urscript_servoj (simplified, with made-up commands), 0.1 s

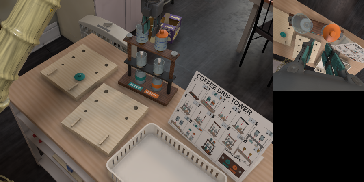R joints 141 19 -12 76 -8 -61 -6, 825 -532 1296, 1 0 -100, -20 -98 0, 34. Torso joints 816. Base. Camera -210 -840 2089, 63 22 -75, 35 -94 2
servoj([2.4621, 0.3268, -0.2017, 1.3330, -0.1381, -1.0717, -0.0979])
rq_move(177)
set_torso([0.816])
set_base([0.000, 0.000, 0.0000])

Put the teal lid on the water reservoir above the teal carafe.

servoj([2.4873, 0.2862, -0.1934, 1.4769, -0.1282, -0.9690, -0.0553])
set_base([0.000, 0.000, 0.0001])
